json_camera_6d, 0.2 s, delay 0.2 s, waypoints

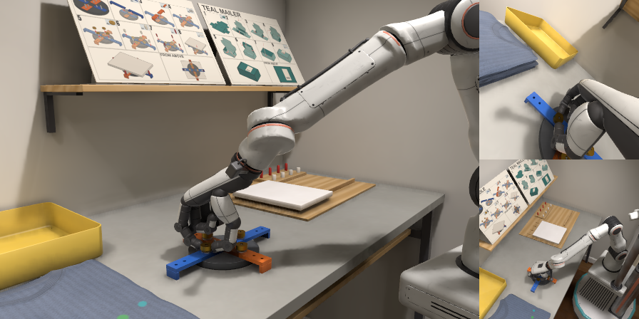R -68 194 825, 0 99 17, -87 -8 49, 7, tips 20 46 155, 28 85 156, 9 63 99, -14 59 88, -31 58 80. Base. Camera 358, 0 -98 -18
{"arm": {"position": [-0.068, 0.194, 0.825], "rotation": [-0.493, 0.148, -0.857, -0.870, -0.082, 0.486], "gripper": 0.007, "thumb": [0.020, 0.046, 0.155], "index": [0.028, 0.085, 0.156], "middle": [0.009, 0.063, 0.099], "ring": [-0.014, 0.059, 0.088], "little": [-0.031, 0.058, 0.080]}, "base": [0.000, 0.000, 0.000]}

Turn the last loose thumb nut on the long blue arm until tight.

{"arm": {"position": [-0.068, 0.193, 0.825], "rotation": [-0.502, 0.149, -0.852, -0.865, -0.077, 0.496], "gripper": 0.006, "thumb": [0.024, 0.045, 0.155], "index": [0.026, 0.086, 0.156], "middle": [0.009, 0.063, 0.097], "ring": [-0.014, 0.059, 0.088], "little": [-0.031, 0.058, 0.079]}, "base": [0.000, 0.000, 0.000]}
